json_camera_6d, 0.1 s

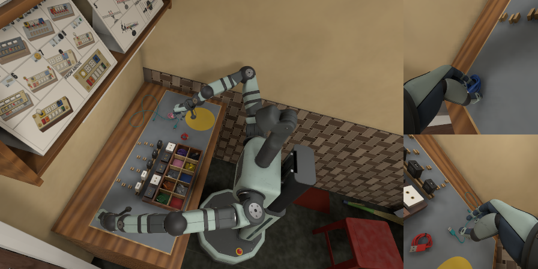R -134 -96 1365, -12 58 80, -97 -25 3, 12, tips 13 22 104, 13 57 105, 5 37 62, -8 34 55. L -457 407 1138, -10 57 81, 85 47 -23, 11, tips 12 -23 105, 13 -56 106, 5 -37 62, -8 -34 55. Base. Camera 1224, 10 -58 -81
{"right": {"position": [-0.134, -0.096, 1.365], "rotation": [-0.218, 0.775, -0.593, -0.969, -0.246, 0.034], "gripper": 0.012, "thumb": [0.013, 0.022, 0.104], "index": [0.013, 0.057, 0.105], "middle": [0.005, 0.037, 0.062], "ring": [-0.008, 0.034, 0.055]}, "left": {"position": [-0.457, 0.407, 1.138], "rotation": [0.516, -0.670, 0.533, 0.851, 0.473, -0.229], "gripper": 0.011, "thumb": [0.012, -0.023, 0.105], "index": [0.013, -0.056, 0.106], "middle": [0.005, -0.037, 0.062], "ring": [-0.008, -0.034, 0.055]}, "base": [0.000, 0.000, 0.000]}

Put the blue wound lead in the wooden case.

{"right": {"position": [-0.134, -0.096, 1.364], "rotation": [-0.218, 0.775, -0.593, -0.969, -0.246, 0.034], "gripper": 0.013, "thumb": [0.013, 0.022, 0.104], "index": [0.013, 0.056, 0.105], "middle": [0.005, 0.037, 0.062], "ring": [-0.008, 0.034, 0.055]}, "left": {"position": [-0.457, 0.408, 1.138], "rotation": [0.516, -0.671, 0.533, 0.851, 0.472, -0.230], "gripper": 0.000, "thumb": [0.013, -0.029, 0.105], "index": [0.013, -0.050, 0.106], "middle": [0.005, -0.037, 0.062], "ring": [-0.008, -0.034, 0.055]}, "base": [0.000, 0.000, 0.000]}
